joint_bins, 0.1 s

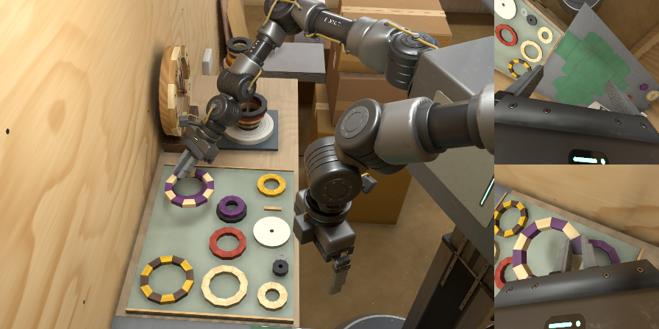R joints 84 74 -124 100 -5 -14 -87, 557 -496 117, 70 15 -70, 21 -98 0, 17. L joints 146 -1 -136 110 -30 40 -161, 453 59 396, 0 0 -100, 0 100 0, 110. Torso joints 913. Base. Camera 741 461 1091, -26 -66 -70, -93 37 0

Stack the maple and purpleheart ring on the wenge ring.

134 142 131 132 119 137 121 0 128 128 128 128 128 128 128 255 128 128 128 128
